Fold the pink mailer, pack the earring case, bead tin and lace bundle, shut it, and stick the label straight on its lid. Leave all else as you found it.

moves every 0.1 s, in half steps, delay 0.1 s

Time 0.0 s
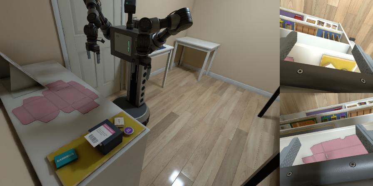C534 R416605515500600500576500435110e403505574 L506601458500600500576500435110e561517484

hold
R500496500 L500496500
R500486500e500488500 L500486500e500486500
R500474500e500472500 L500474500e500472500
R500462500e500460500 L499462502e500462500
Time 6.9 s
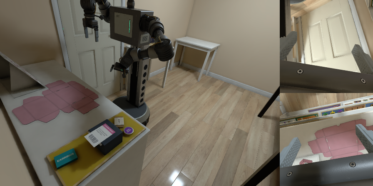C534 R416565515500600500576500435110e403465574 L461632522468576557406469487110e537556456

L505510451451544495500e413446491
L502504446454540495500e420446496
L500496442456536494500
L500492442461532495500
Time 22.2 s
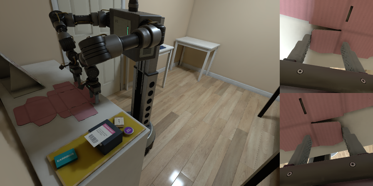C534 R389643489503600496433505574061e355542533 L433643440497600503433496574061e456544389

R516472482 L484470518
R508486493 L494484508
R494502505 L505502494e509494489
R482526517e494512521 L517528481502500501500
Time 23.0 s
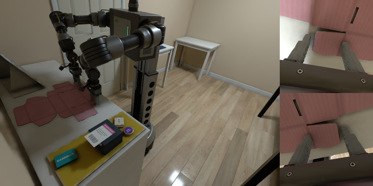C534 R387647491504600496433506574060e354543535 L434647438496600504433494574060e458545388

R510502490 L490502513
R511484489 L489484514
R513472487 L487472513
R516466482 L485466516
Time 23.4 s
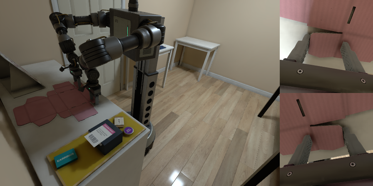C534 R389646489504600496433506574061e355544533 L433646440497600504433495574061e456546389

R519466479 L481466521
R522468474497500498500 L478468526503500502500
R526470470494500495500 L474470530508500506500
R533474464487500487500 L469474534513500513500
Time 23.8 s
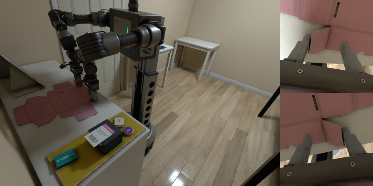C534 R393639484505600495433507574060e356540529 L429639445496600505433493574060e453541392

R534482463482500484500 L467482536518500516500
R531494466481500483500 L470496535519500517500
R525508471481500483500 L474508530518500516500
R520518477482500484500 L478518521516500515500
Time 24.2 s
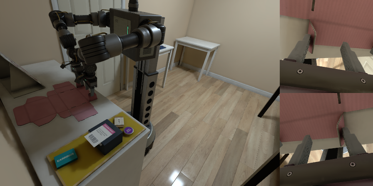C534 R400637477517597481435525572060e355543534 L422637452483597518435475572060e456544389

R516524482484500488500 L484524518515500514500
R513528487491500493500 L487526513511500509500e516532492
R510528490 L493528509505500504500
R505522494e505512491 L496522505
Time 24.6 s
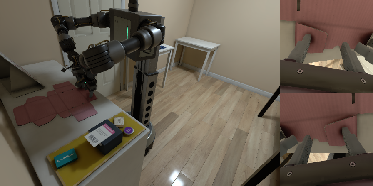C534 R402642474523594475437534570060e354549537 L419642455477594525437466570060e460550387

R501514498 L498514503
R500508500 L499508502
R499500502 L501500498498500499500
R490476513506500505500 L511476489494500495500
